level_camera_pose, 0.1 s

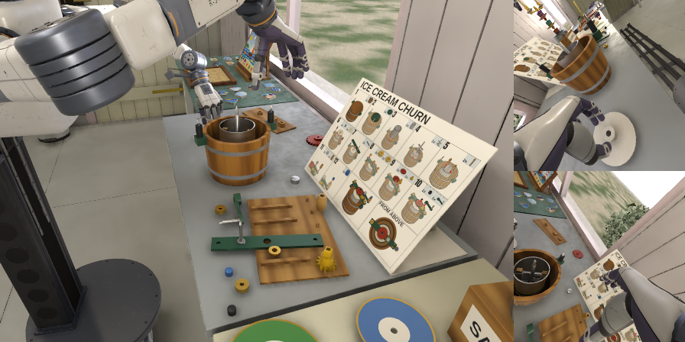R 37 229 743, 0 100 0, 68 0 74, 96, tips 15 -12 123, 21 106 124, 4 106 125, -13 107 122, -28 104 102. L -176 515 1132, 0 100 0, -54 0 84, 39, tips 14 -20 124, 24 -74 125, 6 -74 125, -10 -40 66, -21 -39 59. Base. Camera 1341, 0 53 85, 100 0 0
R509557436500600500568500574096t500500500i500500500m500500500r500500500l500500500 L456629533500600500446500584039t500500500i500500500m500500500r500500500l500500500 B500500500

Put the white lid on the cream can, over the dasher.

L456631533500600500446500584038l499500500
